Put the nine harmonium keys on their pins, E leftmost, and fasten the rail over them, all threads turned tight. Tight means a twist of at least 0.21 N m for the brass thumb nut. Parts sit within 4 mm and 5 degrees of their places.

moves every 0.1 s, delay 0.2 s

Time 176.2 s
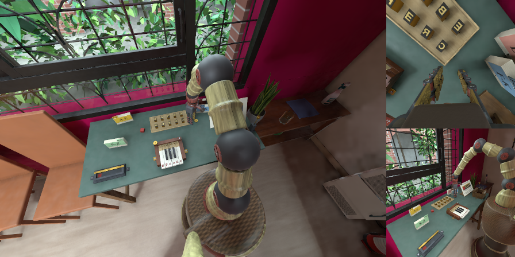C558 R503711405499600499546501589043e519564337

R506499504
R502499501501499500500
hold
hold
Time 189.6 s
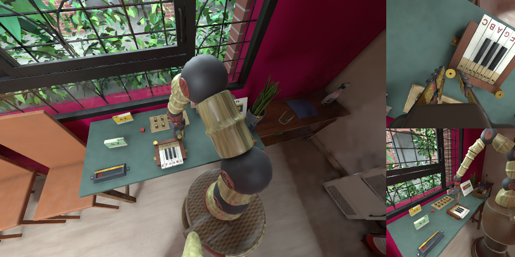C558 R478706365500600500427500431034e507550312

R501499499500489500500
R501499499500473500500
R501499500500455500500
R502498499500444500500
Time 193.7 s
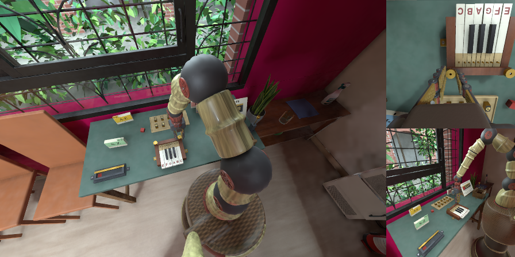C558 R478706365501600500404500472026e507550313

R501498500501500501490
hold
R501498500500500500500
hold
hold
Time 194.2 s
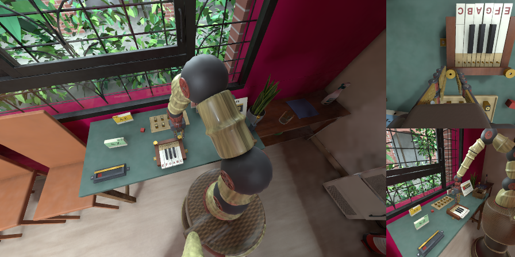C558 R478706365500600501404500471025e507550312

hold
hold
R501498500500523500500
R501498500501546501500
R501498500501560501500
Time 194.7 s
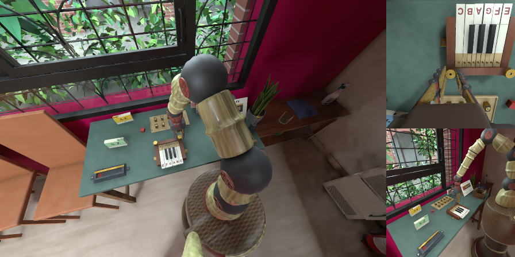C558 R478706365500600500404500471025e507550313

R501498500500560500500
R501498500500560500500
R502498500500560501500
R502498500500561501500
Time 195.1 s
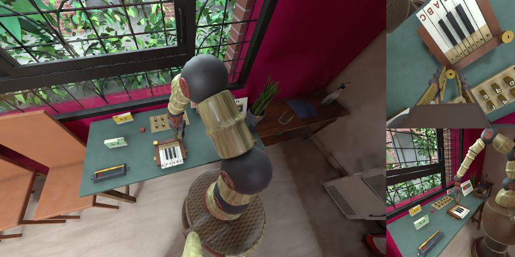C558 R478706365500600500409500541025e507550313

R502498500500561500500
R502498499500560500500
R502498499500560500500
R502498499500560500500
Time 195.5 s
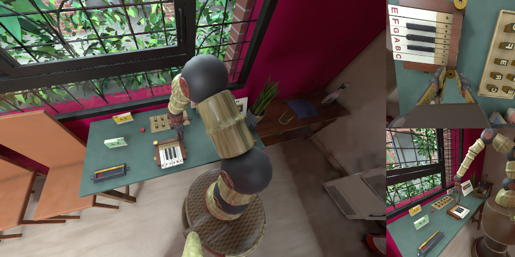C558 R478706365500600500469500595025e508550313

R502498499500560500500
R502498499500560500500
R502498499500561500500
R502498498500561501500
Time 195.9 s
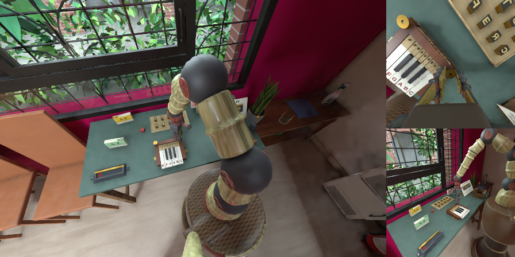C558 R478706365500600500558500582025e508550312

R502498498500560501500
R501498498500560500500
R501498498500560500500
R501498498500561501500
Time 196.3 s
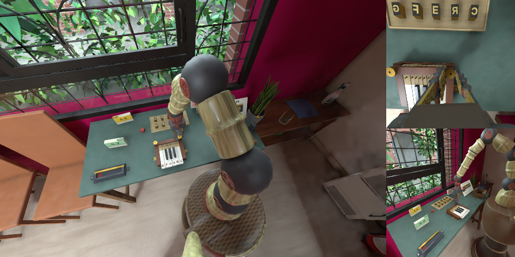C558 R478706365500600501598500522025e508550312

R501498498500560501500
R501498499500560501500
R501498499500560501500
R501498499500561501500
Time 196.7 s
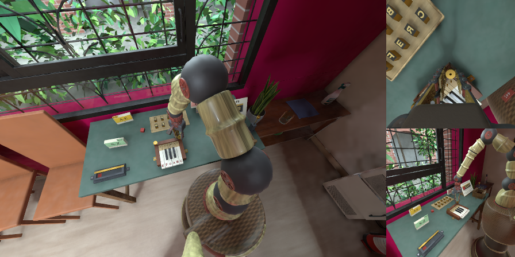C558 R478706365501600500575500434025e507550312

R500498499500561501500
R500498499500560501500
R500498499500560501500
R500498499500560500500
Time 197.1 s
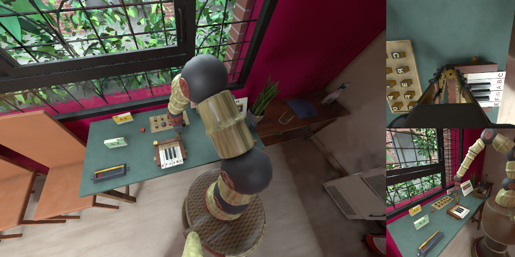C558 R478706365500600500502500400025e507550312

R500498500500557500510
R500498500500538500508
hold
R501498500501496501500
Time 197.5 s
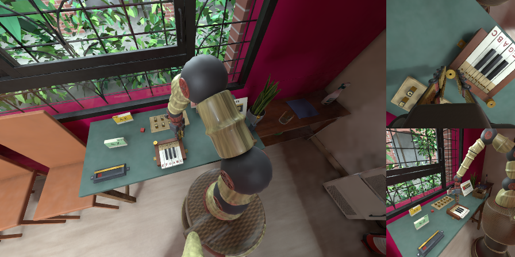C558 R478706365501600500436500423025e507550313

R501498500501483501500
R501498500500466500500
R500499500500451500500
R501499499500442500500
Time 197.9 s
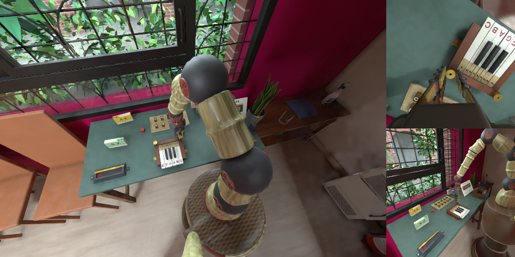C558 R478706365500600500436500423028e507550313

R502499499500441500500
R502498499500441500500
R501499499500441500500
R501499499500441500500
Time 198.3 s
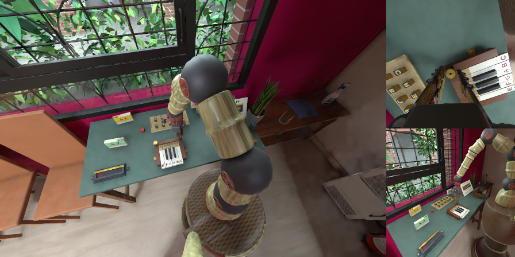C558 R478706365500600500499500400033e508550312

R501498500500441499500
R502498500500441499500
R501498500500441500500
R502499499500441500500
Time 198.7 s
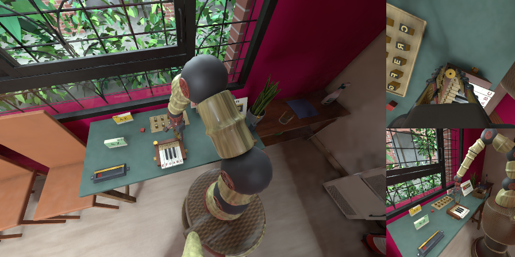C558 R478706365500600500572500431033e507550313

R501499499500441500500
R501499499500441500500
R501498500500441500500
R502498500500441500500
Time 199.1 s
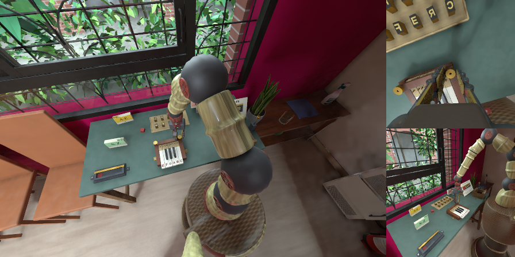C558 R478706365500600500599500515033e507550313

R502498500500441500500
R501499499500441500500
R501499500500441500500
R501499499500441499500
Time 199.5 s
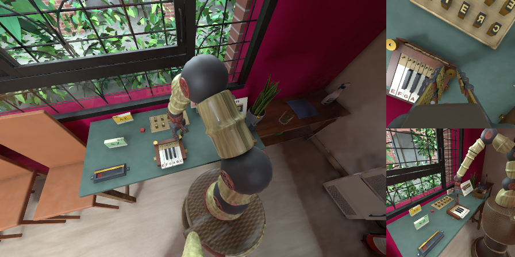C558 R478706365500600500557500582033e508550313

R501498500500441499500
R501498499500441500500
R501498500500441500500
R502499499500441500500
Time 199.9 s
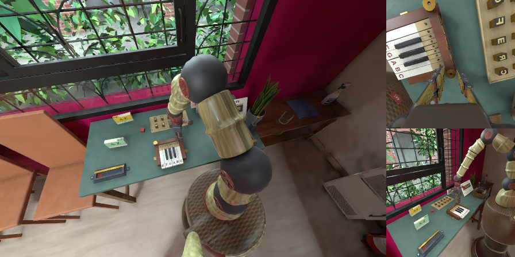C558 R478706365501600500479500598033e507550313

R501499500500441500500
R501499499500441500500
R501498500500441500500
R502498499500441500500
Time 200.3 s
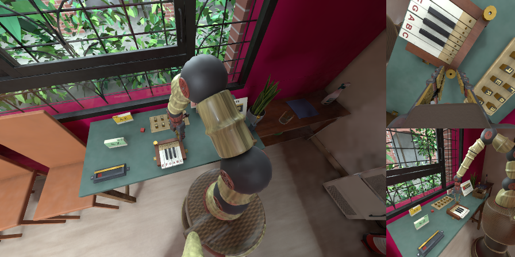C558 R478706365501600500420501560033e507550313

R502498500500445500500
R501499499500464500500
R501499500500485500500
hold
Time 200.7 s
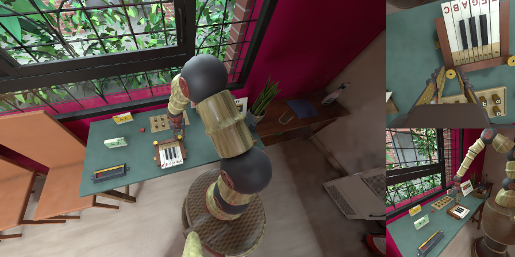C558 R478706365501600500403501477033e507550313

R501498500500500501485
R501498499
hold
hold
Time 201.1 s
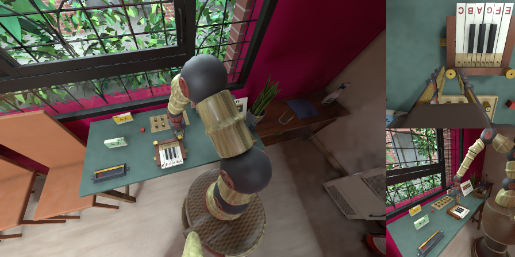C558 R478706365500600500404500471033e508550313

hold
hold
hold
hold
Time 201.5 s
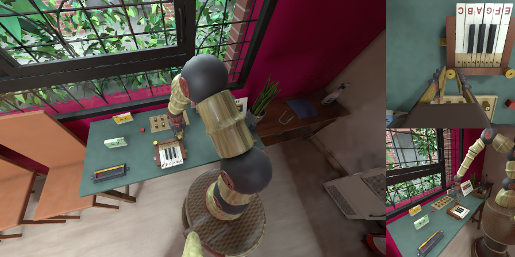C558 R478706365500600500404500471026e507550313

R502499499500523500490
R502499499500546500500
R502499499500560500500
R502499499500560500500
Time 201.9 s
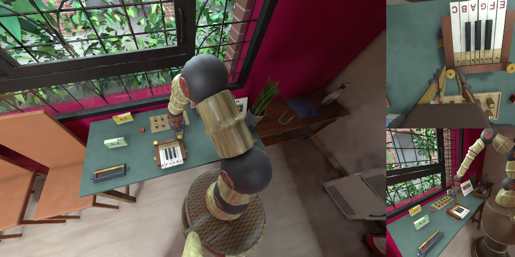C558 R478706365500600500401500490026e508550313

R502499499500560500500
R502499499500560500500
R501498499500561501500
R501498499500561501500
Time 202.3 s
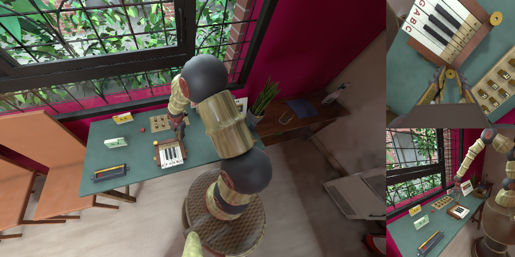C558 R478706365500600501425500567026e508550312

R501498499500561501500
R501498499500560501500
R501498499500560501500
R501498499500558501500
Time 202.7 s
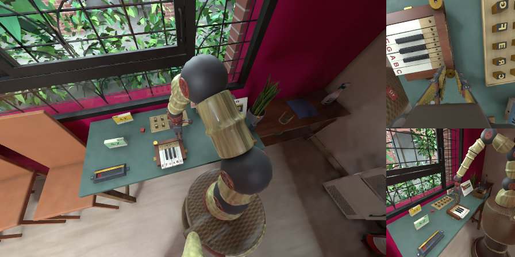C558 R478706365500600501500499600025e507550312

R501498499500545501500
R501498499500531501500
R501498499500522500500
R501498499499520500500
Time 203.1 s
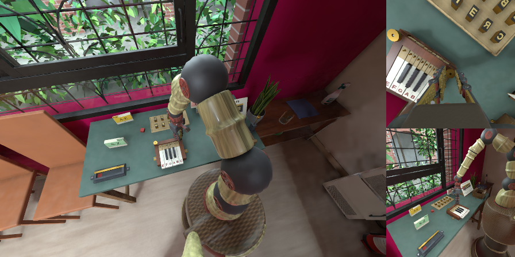C558 R478706365500600501564499576025e507550312

R501498499499520500500
R501498499500522501500
R500498499500535501500
R500498499500550501500
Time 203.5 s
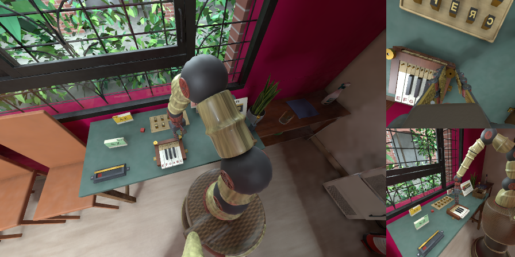C558 R478706365500600500586500551025e507550312

R500498500500558500500
R501498500500560501500
R501498500500560501500
R501498500500561501500
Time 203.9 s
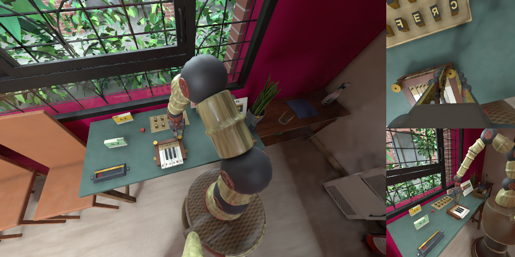C558 R478706365501600500600499491025e507550313

R501498500500561500500
R501498500500561500500
R501498500501560500500
R501498500501560500500
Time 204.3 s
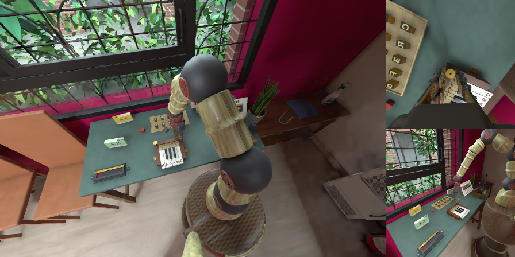C558 R478706365500600500551500414025e507550313

R502498500501560501500
R502498500500561501500
R502498500500561501500
R502498499500557500510
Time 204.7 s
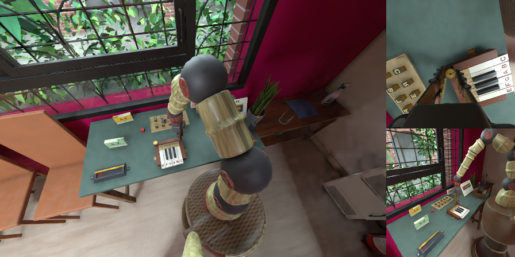C558 R478706365500600500481500402025e508550313

R502498499500537500508
R502498499500516500500
R502498499500504500500
hold
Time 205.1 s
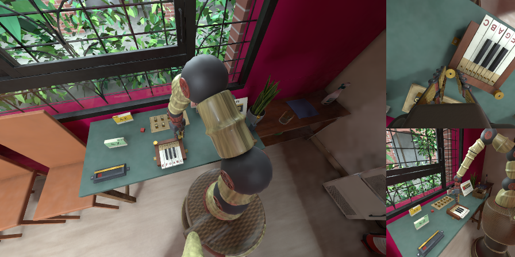C558 R478706365500600500425500434031e508550312

hold
hold
R501499500500493500500
R501499499500482500500
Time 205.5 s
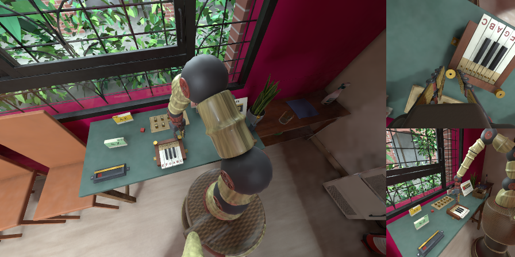C558 R478706365500600500424500434033e508550313

R501499499500465500500
R501499499500451500500
R501499500500443500500
R501498500500441500500
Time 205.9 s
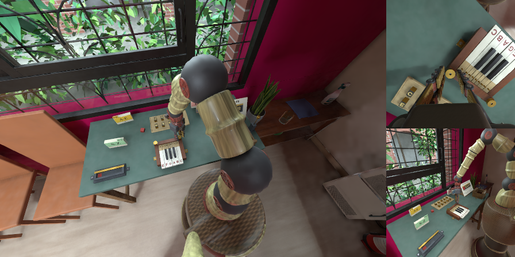C558 R478706365500600500458500409033e507550313

R502498500500441500500
R502498500500441500500
R502499499500441500500
R501499499500441500500
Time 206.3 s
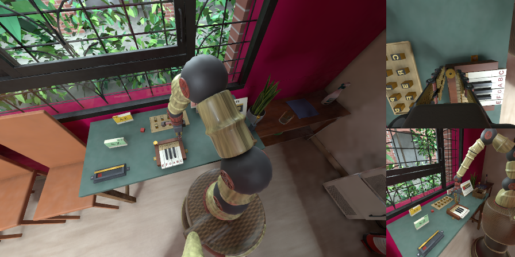C558 R478706365500600500538500407033e507550313

R501499499500441500500
R501498500500441500500
R501498500500441500500
R501498500500441500500
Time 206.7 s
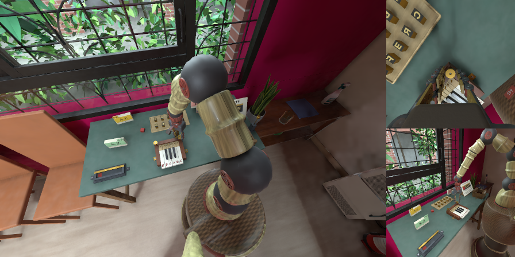C558 R478706365500600500589500455033e507550313

R501499499500441500500
R501499500500441500500
R502499500500441500500
R502498500500441500500
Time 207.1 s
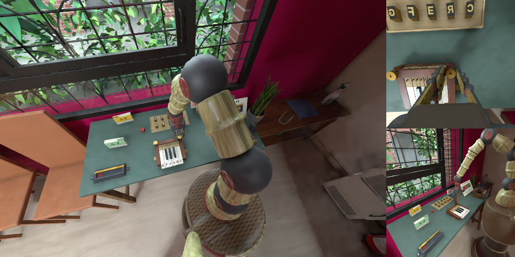C558 R478706365500600500590500544033e507550313

R501498499500441500500
R501498499501441500500
R501499499501441500500
R501499499500441500500
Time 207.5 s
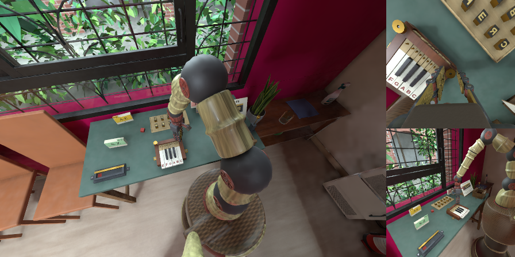C558 R478706365500600500540500592033e507550313

R501498500500441500500
R501498500500441500500
R502498500500441500500
R502499499500441499500
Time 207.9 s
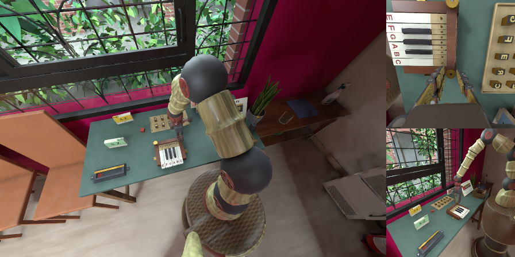C558 R478706365500600500451500587033e507550313

R501499500500441500500
R501499499500441500500
R501498500500441500500
R501498499500445500500
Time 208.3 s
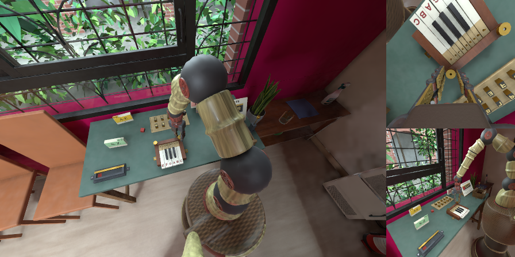C558 R478706365500600500403500524033e507550313

R501498500500464500500
R501499500500485500500
hold
R501499499500500500485
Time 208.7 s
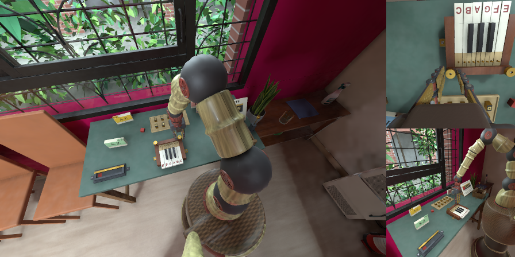C558 R478706365501600500404500472033e507550313

R502498499
hold
hold
hold
hold
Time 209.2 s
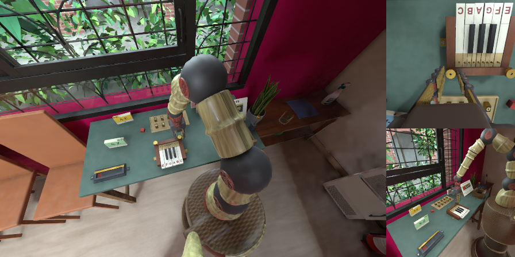C558 R478706365501600500404501472032e507550313

hold
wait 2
R502499500500500500490
hold
hold
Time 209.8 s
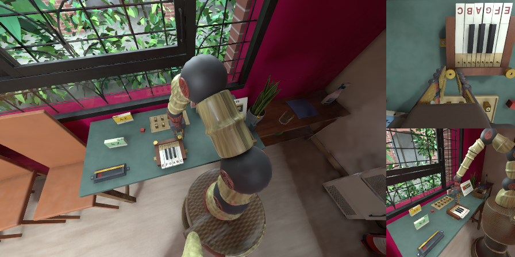C558 R478706365500600500404500472026e507550313

hold
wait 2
R502499500501523500500
R502499500501546501500
R502499500500560501500
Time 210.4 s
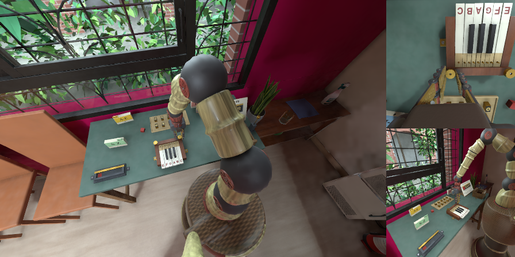C558 R478706365500600500404500472026e507550313

R502498500500558500500
R502498500500546500500
R502498499500531500500
R502498499500523500500
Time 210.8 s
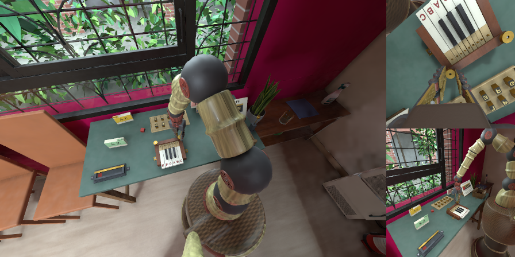C558 R478706365500600500408500540026e508550313

R502498499500521500500
R502498499500521500500
R502498499500520500500
R502498499500520500500
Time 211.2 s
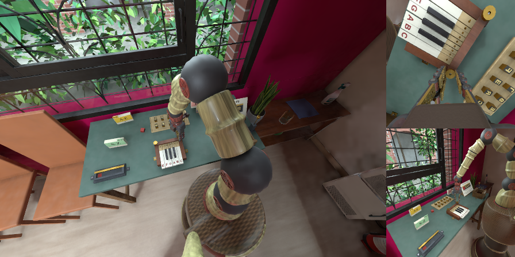C558 R478706365500600500429500570025e508550313

R502498499500521500500
R502498499500521500500
R502498499500520500500
R502498499500520500500
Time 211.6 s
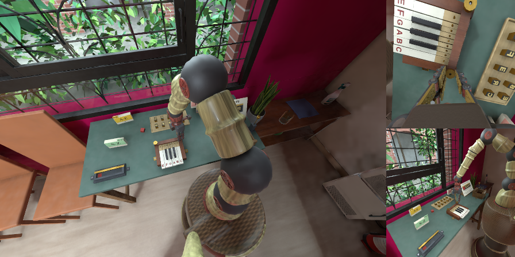C558 R478706365500600500451500587025e508550313

R502498499500523500500
R502498499500536500500
R502498499500548500500
R502498498500544501500
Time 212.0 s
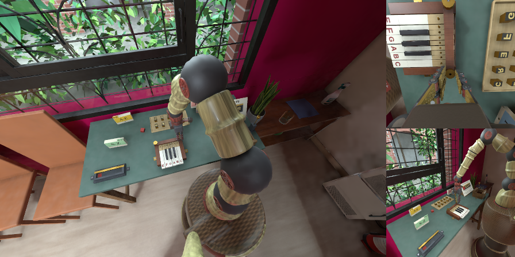C558 R478706365500600500483500599025e507550313

R502498498500531501500
R502498498500522500500
R501498498500521500500
R501498498500521500500
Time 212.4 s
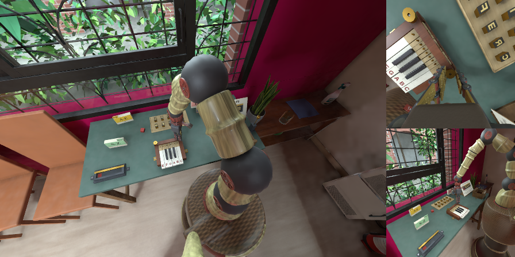C558 R478706365500600500535500594025e508550312

R501498498500523500500
R501498498500535500500
R501498498500548500500
R501498498499544500500
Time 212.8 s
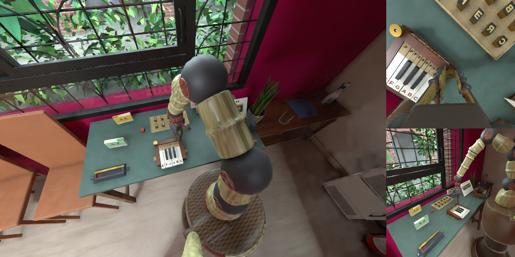C558 R478706365500600501557499582025e507550312

R501498498499531500500
R501498498500522501500
R501498498500520501500
R501498498500521500500
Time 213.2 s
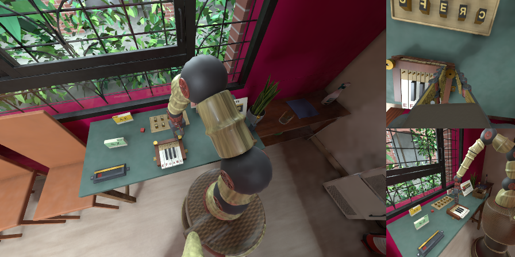C558 R478706365501600500591499540025e507550312

R501498499499523500500
R501498499499536500500
R500498499500547501500
R500498499500543501500
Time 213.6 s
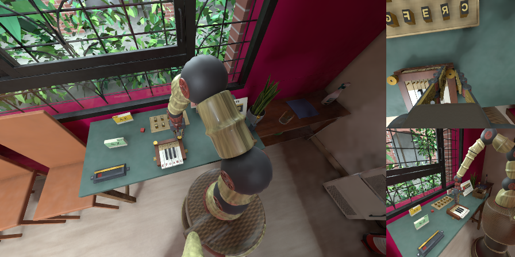C558 R478706365500600500600500508025e507550313

R500498499500531501500
R500498499500523501500
R500498499500520500500
R500498499500520500500
